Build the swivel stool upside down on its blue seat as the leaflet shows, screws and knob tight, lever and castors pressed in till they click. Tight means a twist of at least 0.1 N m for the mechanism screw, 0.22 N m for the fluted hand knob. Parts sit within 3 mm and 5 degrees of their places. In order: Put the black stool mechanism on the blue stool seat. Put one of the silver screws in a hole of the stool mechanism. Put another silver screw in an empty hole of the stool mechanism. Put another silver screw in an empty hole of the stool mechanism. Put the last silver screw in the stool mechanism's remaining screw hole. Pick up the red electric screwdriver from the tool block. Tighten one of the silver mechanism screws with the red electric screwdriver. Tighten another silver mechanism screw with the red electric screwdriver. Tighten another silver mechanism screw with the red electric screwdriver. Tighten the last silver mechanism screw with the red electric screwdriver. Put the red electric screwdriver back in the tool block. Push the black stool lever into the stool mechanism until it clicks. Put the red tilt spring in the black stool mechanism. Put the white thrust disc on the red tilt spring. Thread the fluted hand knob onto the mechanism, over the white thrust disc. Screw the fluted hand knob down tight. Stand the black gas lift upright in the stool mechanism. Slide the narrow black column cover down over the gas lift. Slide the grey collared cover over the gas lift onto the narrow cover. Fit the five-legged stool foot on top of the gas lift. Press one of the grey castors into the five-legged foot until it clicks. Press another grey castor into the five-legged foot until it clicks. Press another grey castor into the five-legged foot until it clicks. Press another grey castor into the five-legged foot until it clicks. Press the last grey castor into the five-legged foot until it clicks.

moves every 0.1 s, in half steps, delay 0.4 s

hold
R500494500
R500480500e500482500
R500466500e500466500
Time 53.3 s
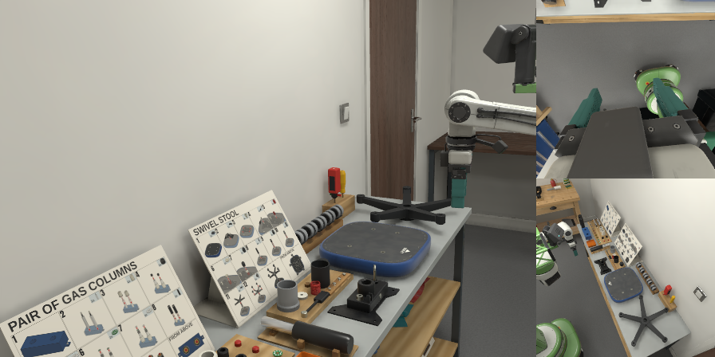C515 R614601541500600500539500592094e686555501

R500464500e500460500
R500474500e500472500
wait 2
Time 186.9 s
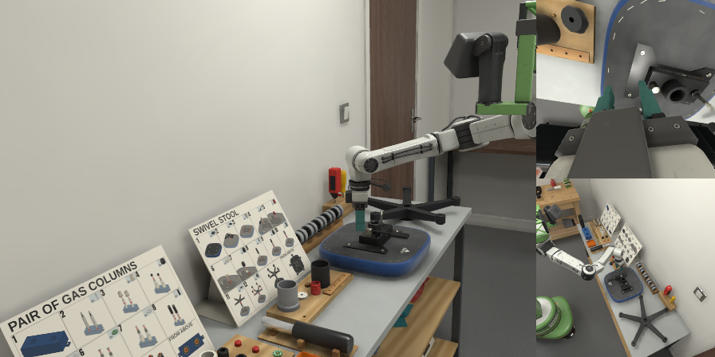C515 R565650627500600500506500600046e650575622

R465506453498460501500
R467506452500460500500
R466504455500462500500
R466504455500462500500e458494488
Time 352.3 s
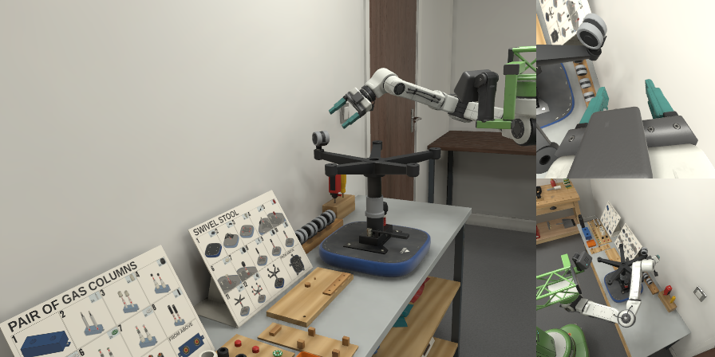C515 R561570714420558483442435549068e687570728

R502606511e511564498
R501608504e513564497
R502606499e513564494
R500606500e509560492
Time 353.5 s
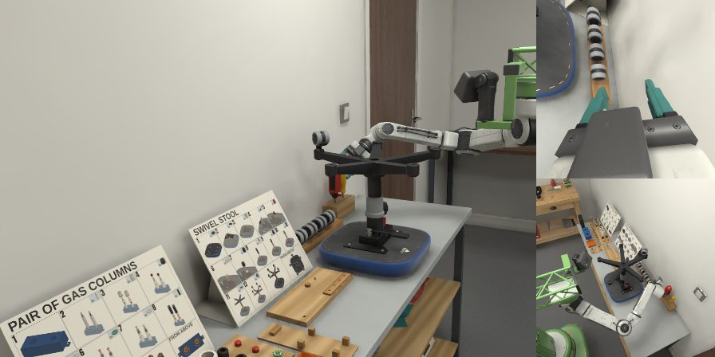C515 R563631727424557469435435540068e691606724

R476570436
R473550423
R481524445
R493508480
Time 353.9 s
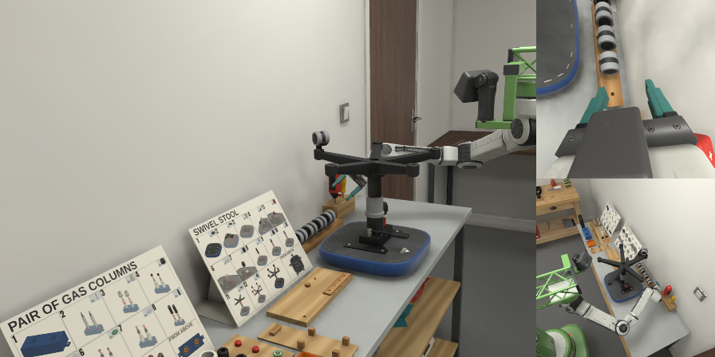C515 R562652722424557469435435540068e690617719

hold
hold
R486514493
R471528488
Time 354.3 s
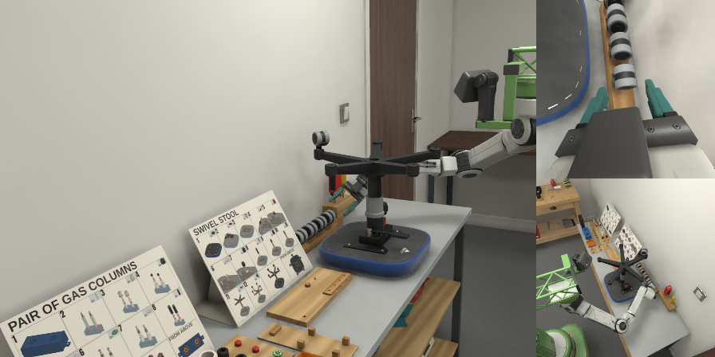C515 R558659711424557470435435540068e687622715

R464532483
R468526488
R472520489
R477518491e475496492
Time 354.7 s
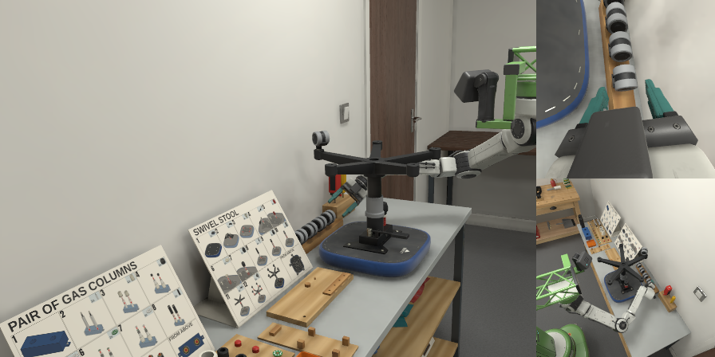C515 R555662710424557469435436540068e684623714

R479516491
R482514492
R488508495
hold
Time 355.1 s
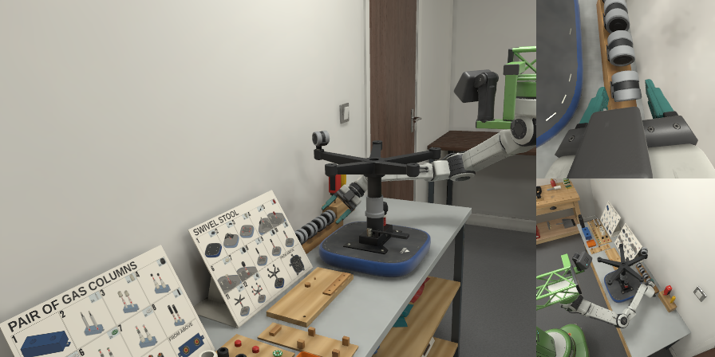C515 R549667708424557469435435540068e678623711

hold
R500498500500500500460
R500500500500500500460
R500500500500500500460
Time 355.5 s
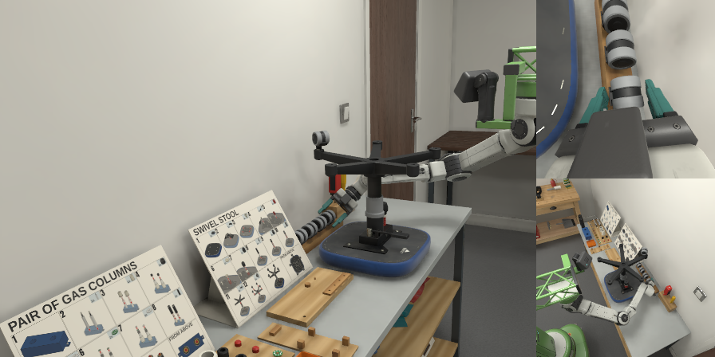C515 R546669707424557469435435540068e675623710

hold
R502498499500500500460
R502498499500500500460
R500498500500500500490
R500498500500500500490
R500498500500500500490
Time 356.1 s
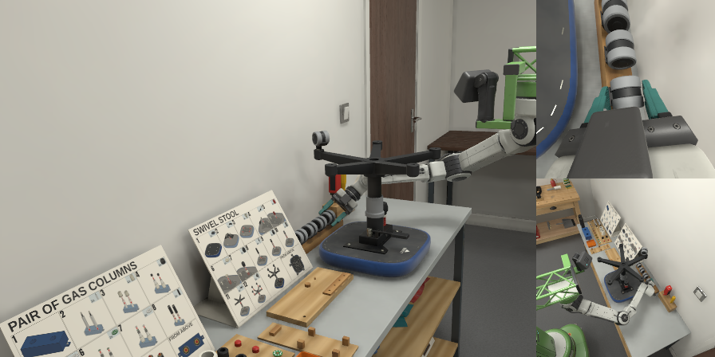C515 R546669707424557469435435540056e675623710

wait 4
R500484500
R501468502
R504458505
R510458512
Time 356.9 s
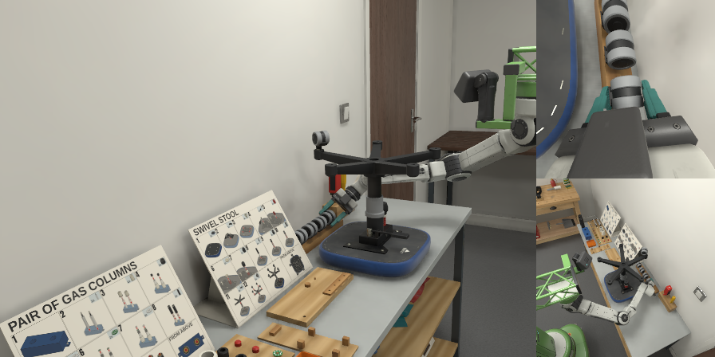C515 R546669706424557469435436540055e675623710

R534458539
R557460567e552480532
R567452577e558474534
R563442570e552470532
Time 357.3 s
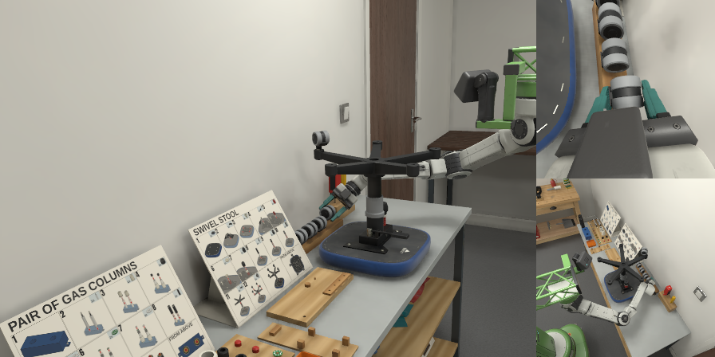C515 R547662708424557470435435540055e676621712

R547422552e539462530
R530402535e525452529
R514390517e512446526
R505388506e504444523
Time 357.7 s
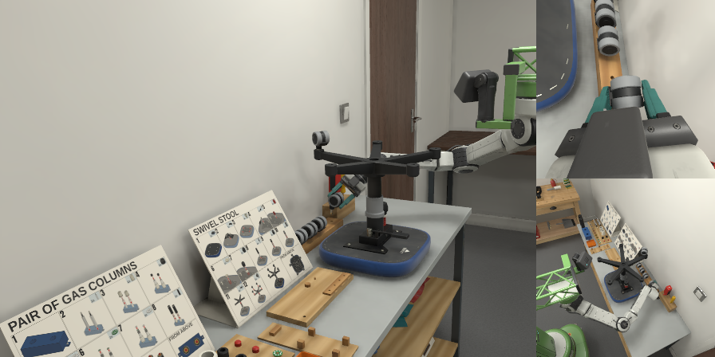C515 R559652722424557470435435541055e688616718

R500386500e496442520
R499386498e494438518
R500386497e493434517
R502386499
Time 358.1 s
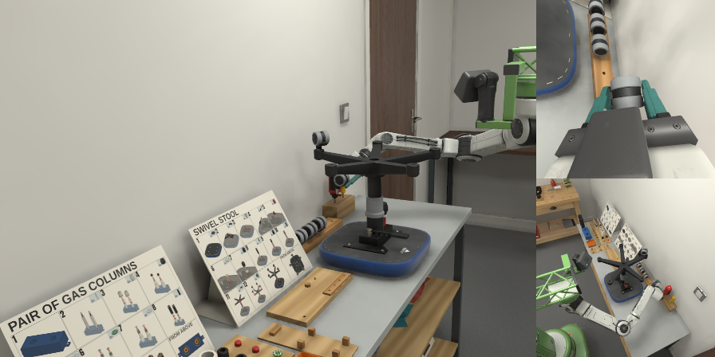C515 R563630727424557470435435540055e691606724

R500384500
R500386500e485432507
R502386499e488432505
R508388493e493430504
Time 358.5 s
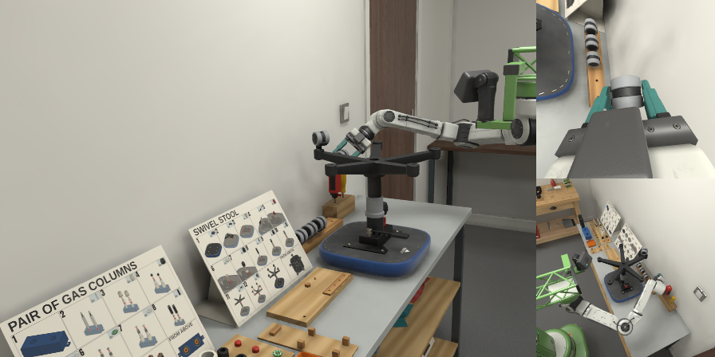C515 R564606727424557470435435540055e690592727

R526398481499498498500
R549412468
R572442451499496498500
R587472441497494497500e570494511
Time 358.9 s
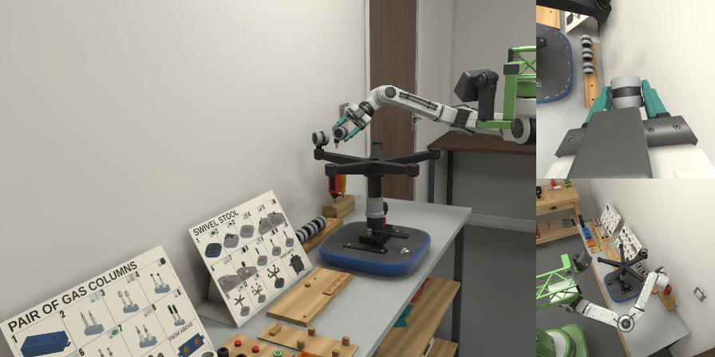C515 R564582726424557470435435540055e688578729

R594494437497494497500e582502509
R595504436497494497500
R595514436497494497500e582522503
R589518441e580522497
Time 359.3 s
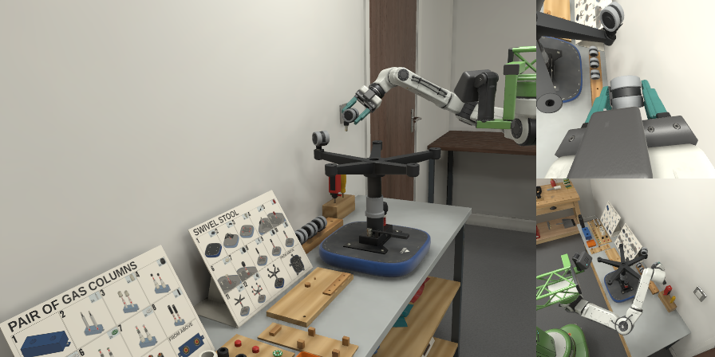C515 R580569715426559467433437539055e698573730

R558514463
R522506486
hold
hold
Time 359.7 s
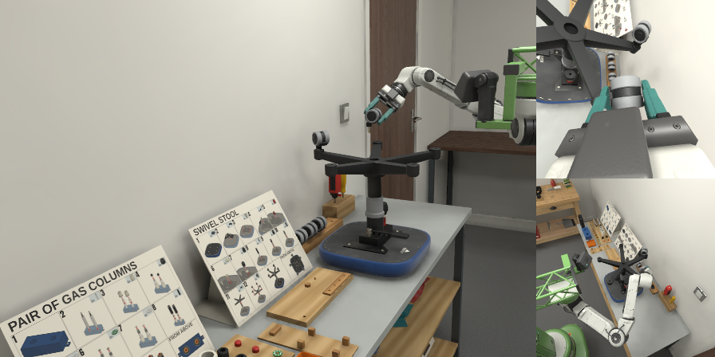C515 R599572703427559465431438538055e716576730

hold
R498512501497502497500
R497522503496504495500
R496524501
R498520501499502498500
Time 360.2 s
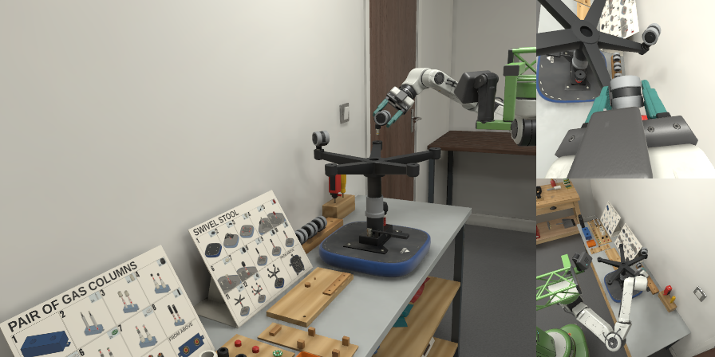C515 R600572702428559464431439538055e718577730

R498518501
R500516500
R500514500
R500514500
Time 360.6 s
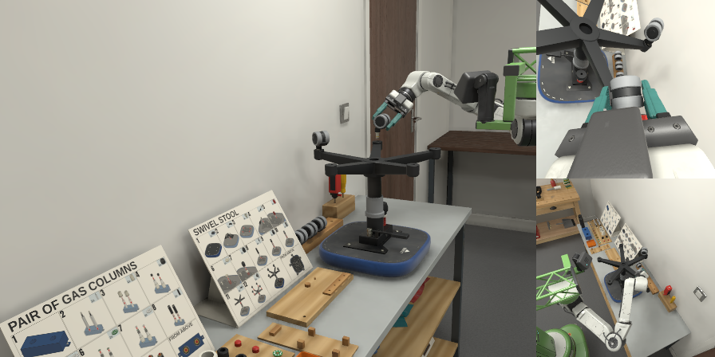C515 R599576702428560464430441540055e718579730

R500514500
R502512499
R502508499
Re502494499
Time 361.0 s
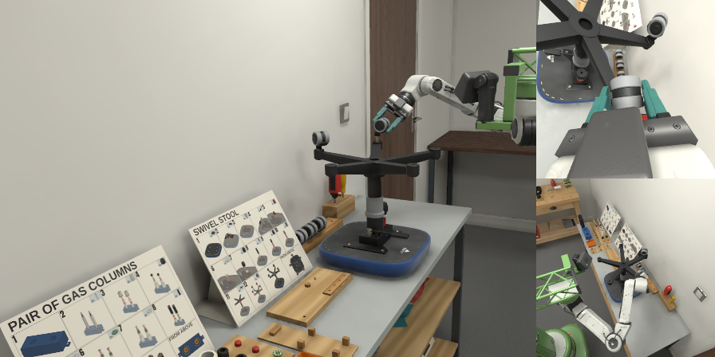C515 R599580703429560464430441541055e718582730

hold
R501498502
hold
hold
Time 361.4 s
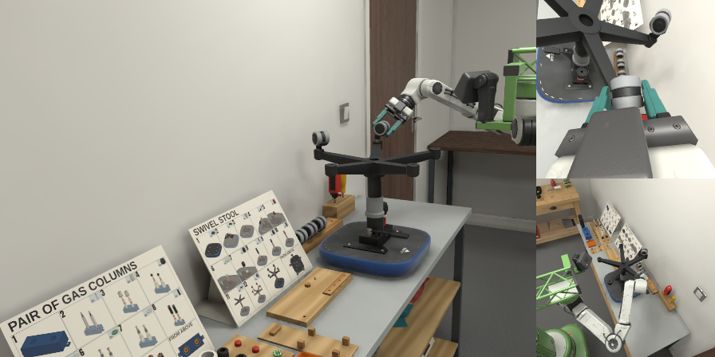C515 R599582702429560464430441541055e719582730

hold
hold
hold
R489498502500504500500
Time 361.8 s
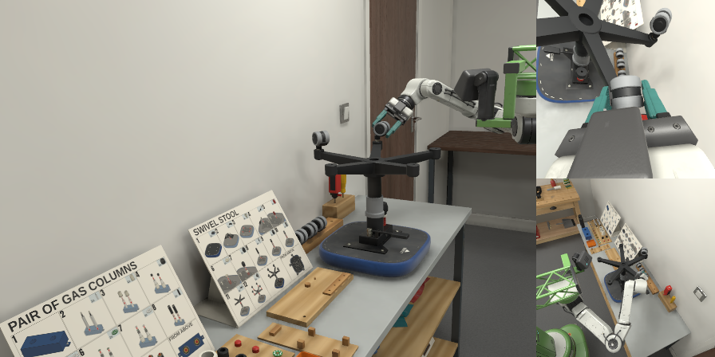C515 R599582703429560464430441541055e719582730

R476500502500508500500
R470504502500510500500
R467504502500510500500
R462502501500512500500
R453500501500516500500e466484503
R448500498500518500500e463484503
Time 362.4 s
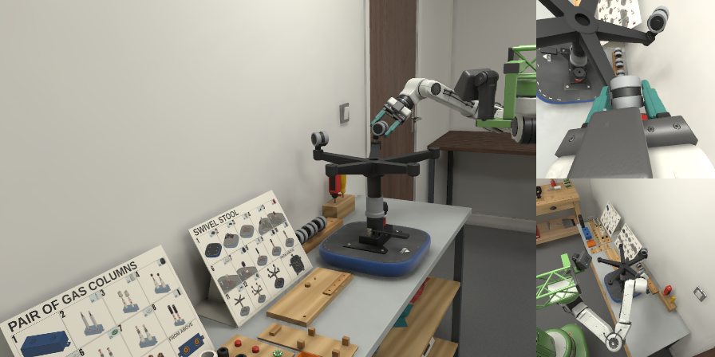C515 R596582703427560467432441543055e716581730

R445498497500518500500e457484500
R445496495500518503500e452486502
R445496492500518503500
R446502489500518500500
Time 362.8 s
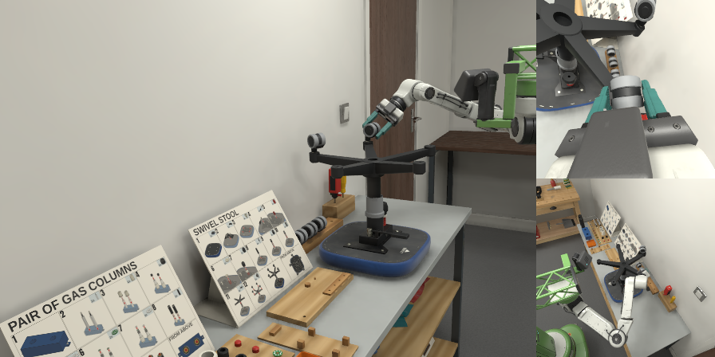C515 R587583704425561475436442550055e709579731

R446500486500518500500
R449498483500518500500
R450500482500518500500
R450498479500518500500
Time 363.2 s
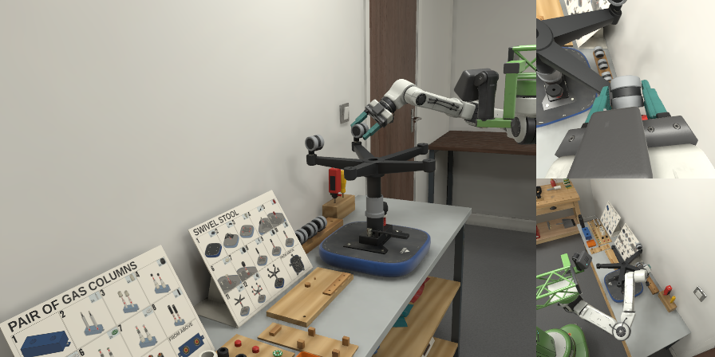C515 R575583702422560485443441558055e698576730

R451498476500518500500e441492487
R454500474498516501500e444492485
R455500473498516501500e445494482
R455498470500518500500e439494478
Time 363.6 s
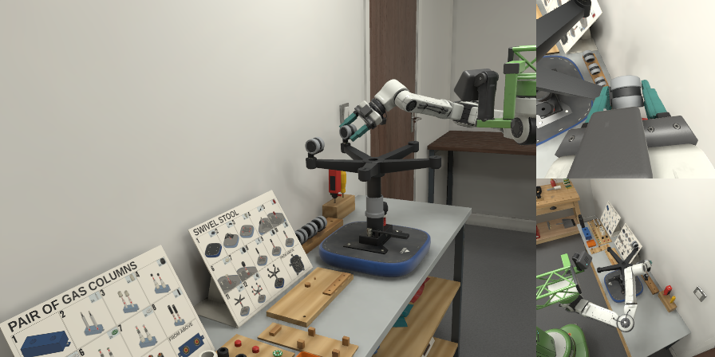C515 R564583699421561495451441565055e686575728

R458500467500518500500e441494477
R460498466500516500500e444490475
R463500463497516500500e444494472
R467500465499516498500e447496472
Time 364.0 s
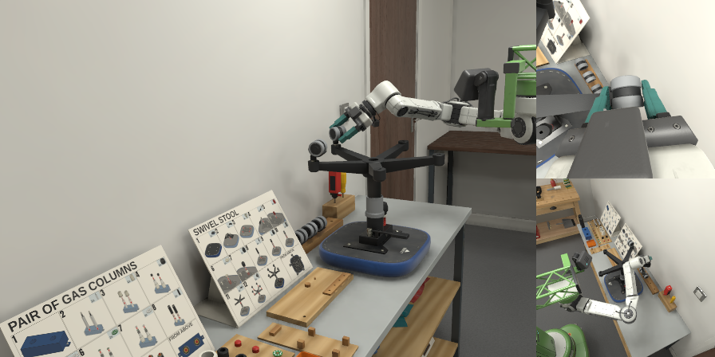C515 R554583694420560505460441570055e674573724

R473496468500514500500e457488474
R479500473499510498500
R482500476499510498500
R485498476499510498500
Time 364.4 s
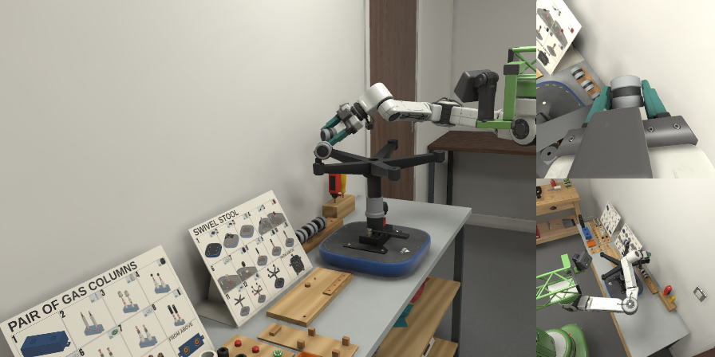C515 R545583686422560517471441575055e661571718

R486500478500508500500
R493500485
hold
hold
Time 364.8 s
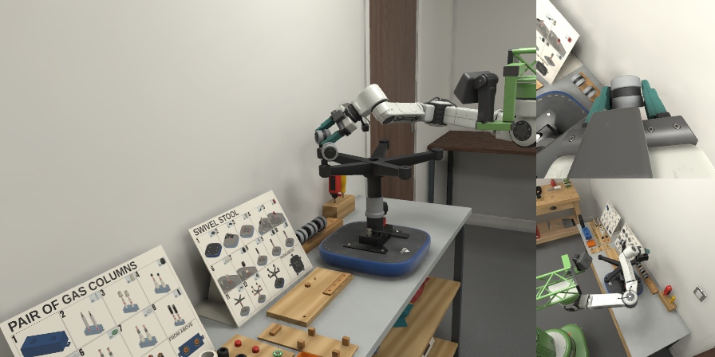C515 R541583682423560522476441577055e654570713

R497504503497500497500
R494508505495502494500
R491510505493500492500
R491510505495500494500
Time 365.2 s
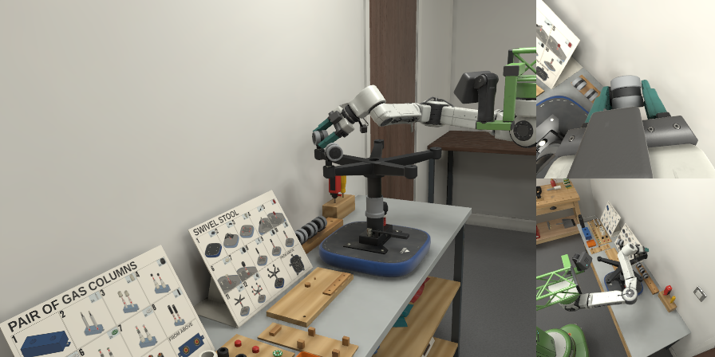C515 R539583679424560524478441577055e652570712

R493512504496500495500
R497514503
R498518501
R498520501
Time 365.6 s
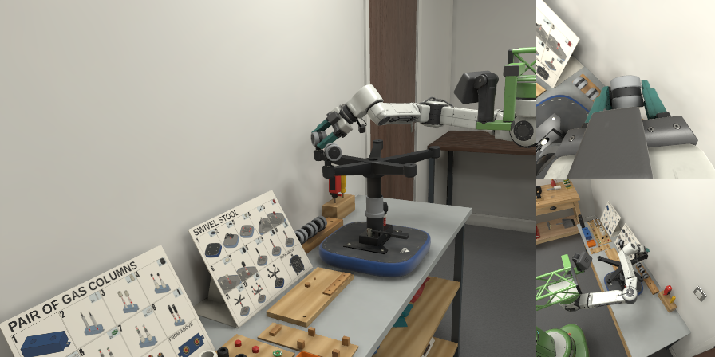C515 R537584680426563523476444579055e651570711

R500522500497500497500
R499524498
R499524498
R500522500
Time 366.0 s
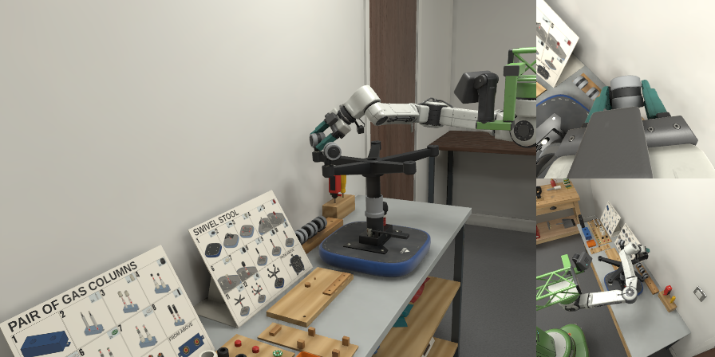C515 R537586681426564523476444579055e651571711

R502512499
R503500497
R506492495498500501500e503492503
R509486492501500504500e508490506
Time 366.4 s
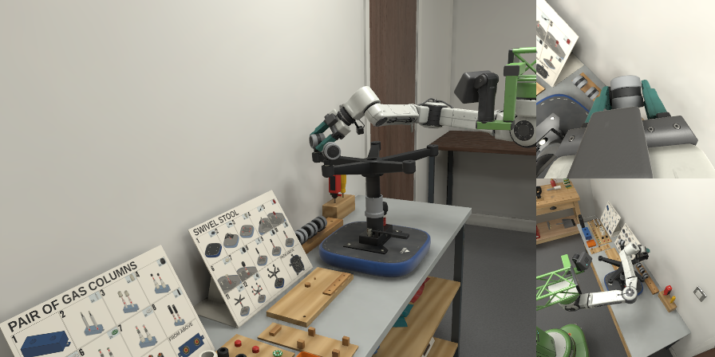C515 R536586681426564523475444579055e650571711

R513484491501500507500
R513484491500500506500
R512476492
R509478495
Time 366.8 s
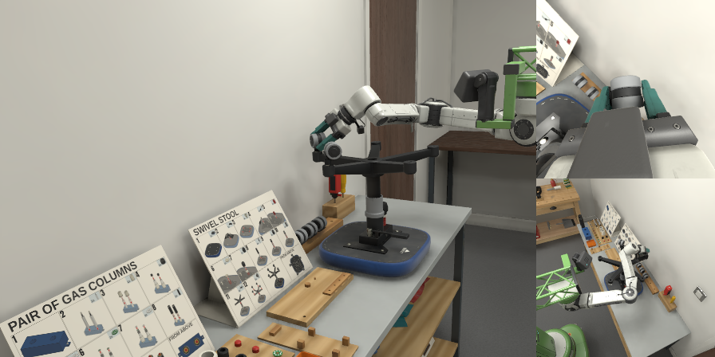C515 R537584680425562524476442578055e651569711

hold
R500488500
hold
hold
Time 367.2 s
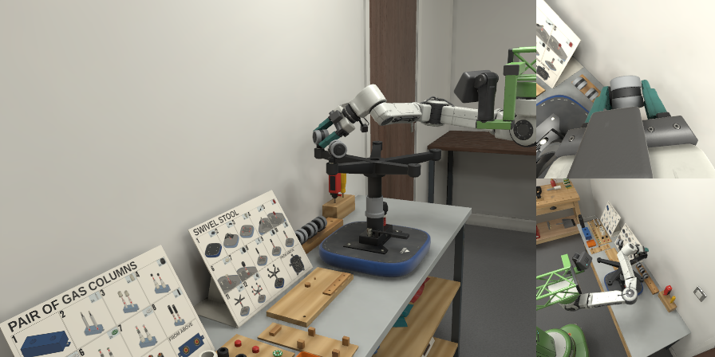C515 R540582679424560524478441577055e652569712

R498494501
R497498503
R495504504
R495508504498502501523
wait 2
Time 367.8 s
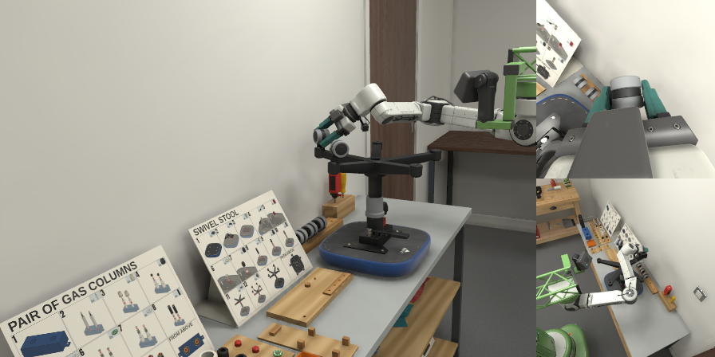C515 R540582679424561524477441577055e652569712

hold
hold
hold
hold
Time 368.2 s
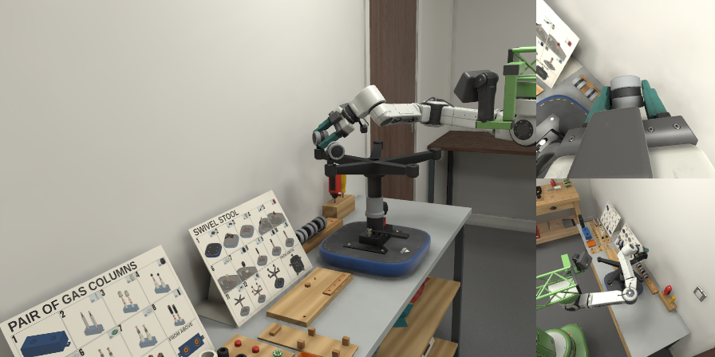C515 R539583679424560525478441578055e652570712

R500500500
R503498497
R520484493
R541466489
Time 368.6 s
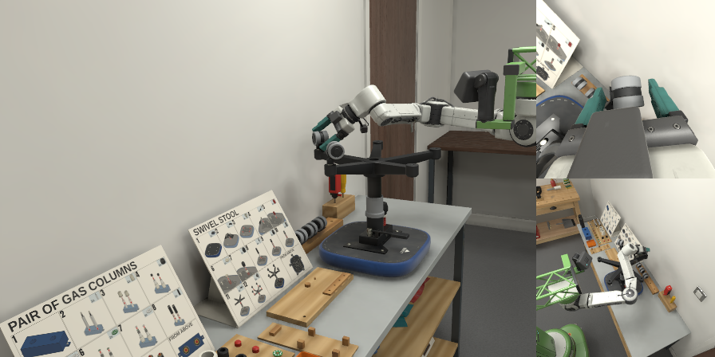C515 R539583679424560524478441578078e652570712

R552458490500498500500e528472518
R553460497500494500490
R545466530498482501500
R535474562497470500500
R526482583497464500500
